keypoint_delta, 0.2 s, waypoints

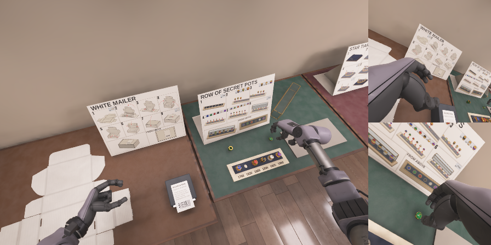R 492 811 391, 0 100 0, -30 0 95, 27, tips 15 26 125, 22 68 125, 5 68 125, -11 40 66, -27 38 60. L -224 640 83, 83 43 35, 47 -23 -85, 48, tips 15 -16 124, 23 -78 126, 5 -78 125, -11 -40 66, -27 -37 59. Base. Head -17 60. Camera 877, 0 87 50, 100 0 0

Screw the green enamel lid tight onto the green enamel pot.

R498518500499500503502500495t500500500i500500500m500500500r500500500l500500500 L500500500501499496497501504t500500500i500500500m500500500r500500500l500500500 B500500500
